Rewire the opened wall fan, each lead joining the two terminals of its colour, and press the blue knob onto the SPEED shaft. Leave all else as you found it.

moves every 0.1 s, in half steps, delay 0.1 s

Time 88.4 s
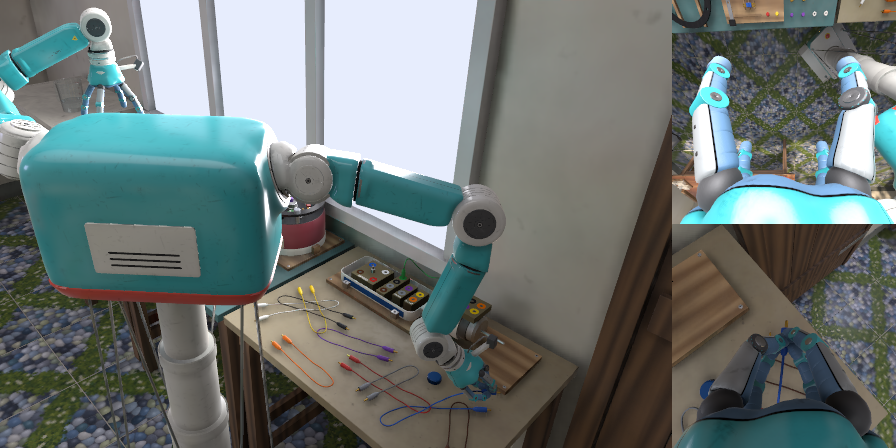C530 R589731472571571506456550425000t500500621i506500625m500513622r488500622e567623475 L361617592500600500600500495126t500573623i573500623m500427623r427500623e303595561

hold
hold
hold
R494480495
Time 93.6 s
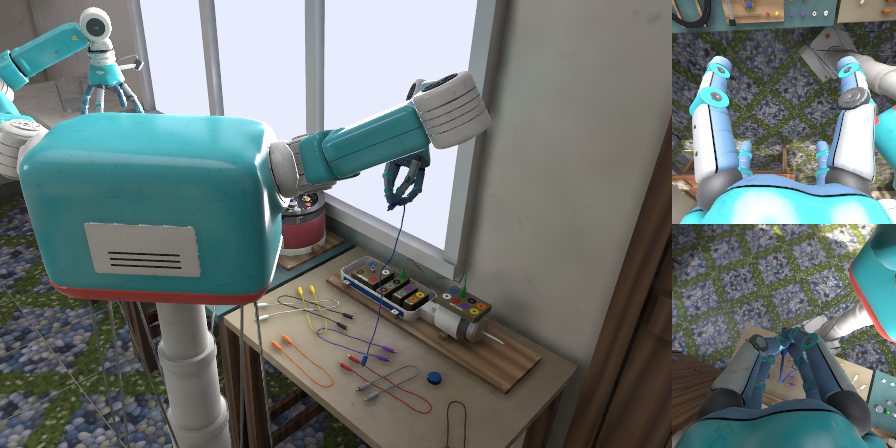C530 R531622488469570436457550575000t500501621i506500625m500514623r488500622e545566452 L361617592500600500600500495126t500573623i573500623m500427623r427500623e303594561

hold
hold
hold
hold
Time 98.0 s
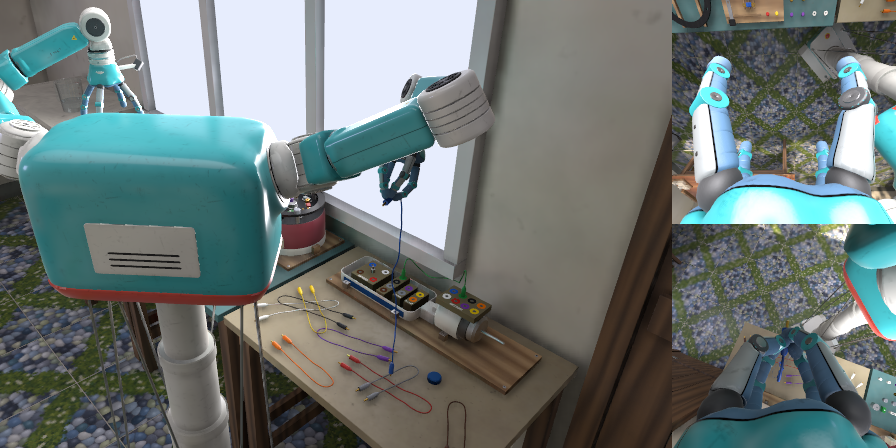C530 R525619495470571436457550575000t500501621i506500625m500514623r488500622e550567460 L361617592500600501600500495126t500573623i573500623m500427623r427500623e303594561

R418476582t500524478i460500457m500463466r535500468
R409480569t500526474i458500451m500460461r537500463
R404482559t500527473i457500448m500459459r538500461
R401484560
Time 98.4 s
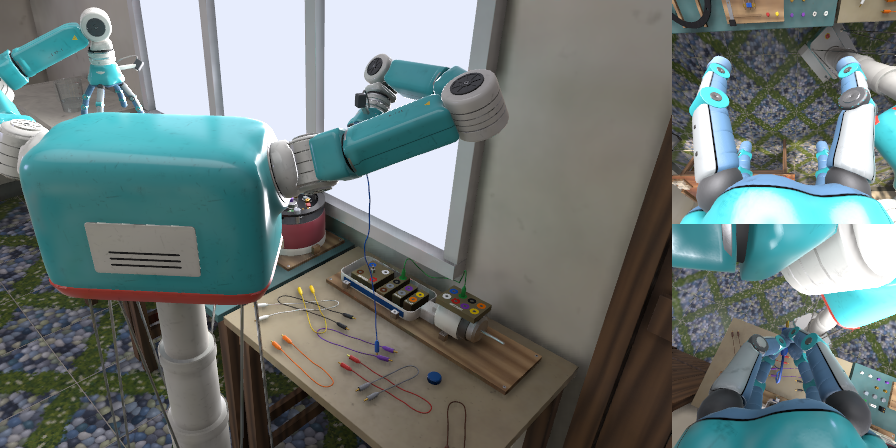C530 R507615511470571436457550575000t500501621i506500624m500514623r488500622e563576486 L361617592500600500600500495126t500573623i573500623m500427623r427500623e303594561

R402484561502502501500i457500449e516574665
R399484561e489560665
R398484557
R399482555
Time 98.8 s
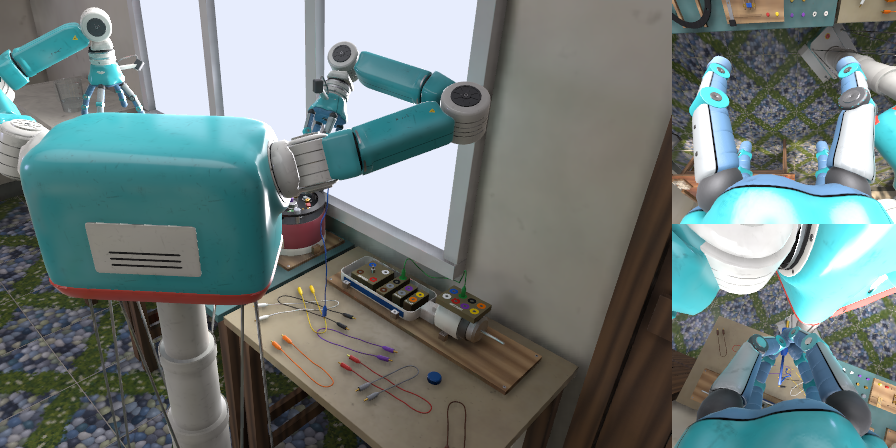C530 R486612525470571436457550575000t500501621i506500624m500514623r488500622e562590521 L361617592500600500600500495126t500573623i573500623m500427623r427500623e303594561

R402482558
R405482561
R413484557
R446488535
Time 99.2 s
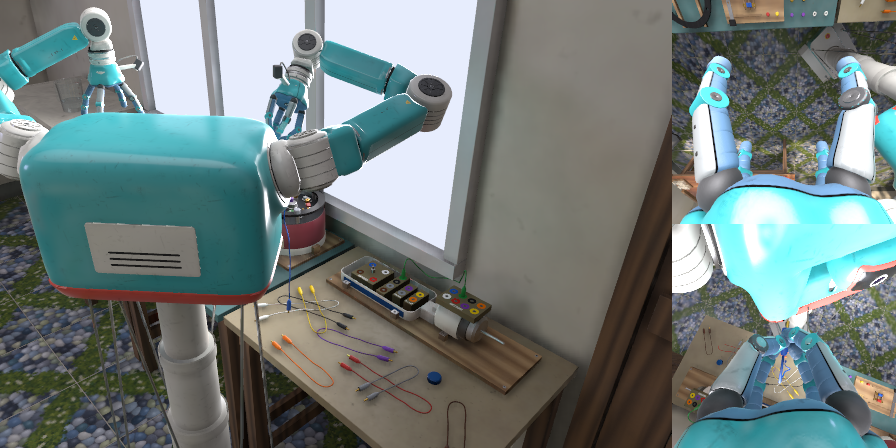C530 R466609538470571436457550575000t500501621i506500624m500514623r488500622e546592546 L361617592500600500600500495126t500573623i573500623m500427623r427500623e303594561

R481494510t500525476i458500453m500461463r536500465
Rt500523479i461500459m500463468r534500470
R504498495t500520484i464500467m500467474r530500476
hold
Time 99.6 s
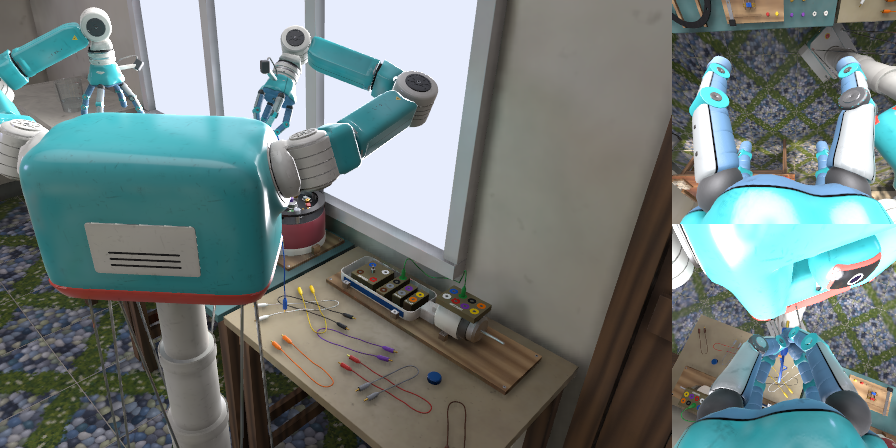C530 R464608539469571436458550576000t500501621i506500624m500514623r488500622e544592548 L361617592500600500600500495126t500573623i573500623m500427623r427500623e303594561

hold
hold
R501500496 L501500496
R501512496e499526504 L501510496e500516500
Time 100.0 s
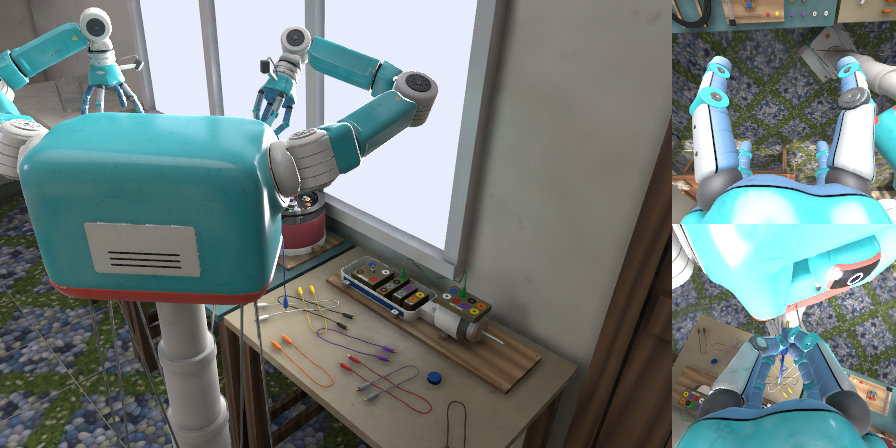C530 R464608540469571436457550576000t500501621i506500625m500514623r488500622e544592548 L361617592500600500600500495126t500573623i573500623m500427623r427500623e303595561

R500528497e495552509 L498528499e502534501
R500542500e494568510 L498542499e502548501
R500550500e495572509 L500550500e500552500
R500550497e496568507 L501550498e500552500
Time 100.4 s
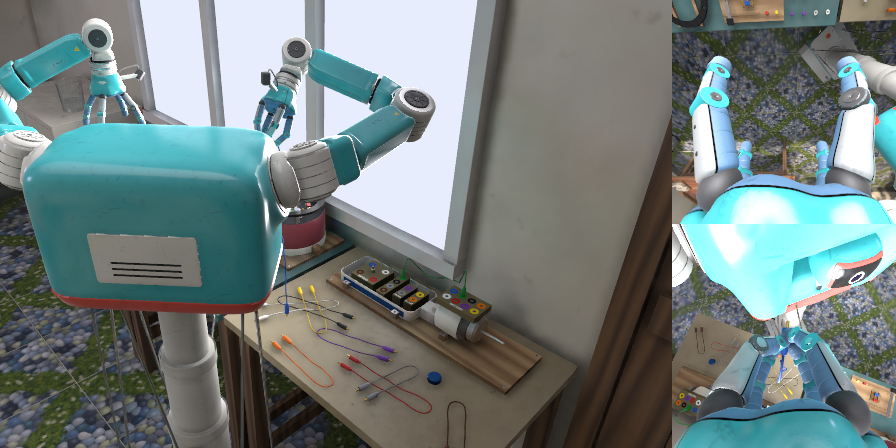C530 R464617540469571436457550576000t500501621i506500625m500514623r488500622e543605550 L361626592500600500600500495126t500573623i573500623m500427623r427500623e303604561

R500546497e496562505 L500546497e500550500
R500542497e496558505 L500542497e500548500
R500542497e495558506 L500542497e500548500
R501540498e495556506 L500540497e502548501
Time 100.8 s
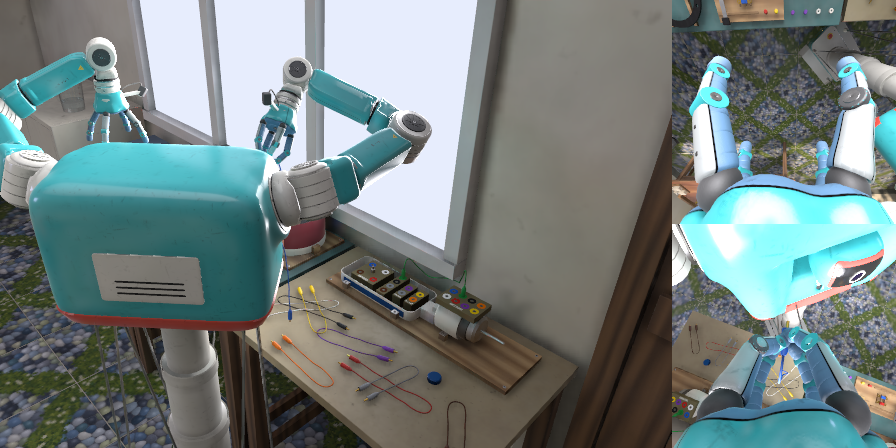C530 R464628539469571436458550576000t500501621i506500625m500514623r488500622e542618551 L361637592500600500600500495126t500573623i573500623m500427623r427500623e303614561

R501530498e495550506 L500530497e503542503
R500514497e495532506 L500514497e502526501
hold
hold
